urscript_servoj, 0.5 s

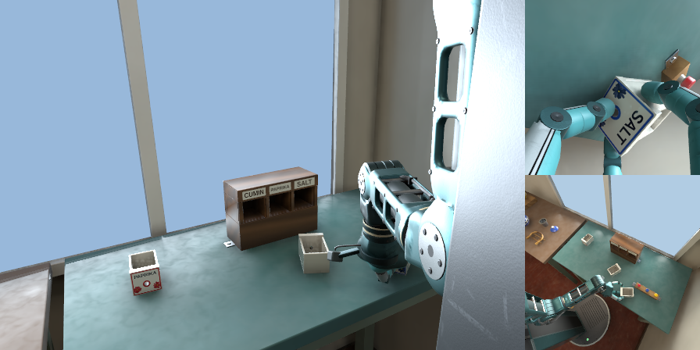R joints 3 -14 107 -3 -89 34, 386 -81 24, 56 -43 -71, 56 -43 71, 40, tips 0 -7 152, 34 20 155, -33 19 155. Torso joints 783. Base. Camera -251 217 430, 95 -6 -30, -7 -100 -4
servoj([0.0533, -0.2397, 1.8649, -0.0520, -1.5520, 0.5999])
rq_move(186)
set_thumb([0.000, -0.007, 0.152])
set_index([0.034, 0.020, 0.155])
set_middle([-0.033, 0.019, 0.155])
set_torso([0.783])
set_base([0.000, 0.000, 0.0000])

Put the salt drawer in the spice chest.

servoj([0.0618, -0.2474, 1.9084, -0.0499, -1.5844, 0.5591])
rq_move(210)
set_thumb([0.000, -0.009, 0.152])
set_index([0.021, 0.012, 0.152])
set_middle([-0.020, 0.012, 0.152])
set_base([0.000, 0.000, 0.0001])
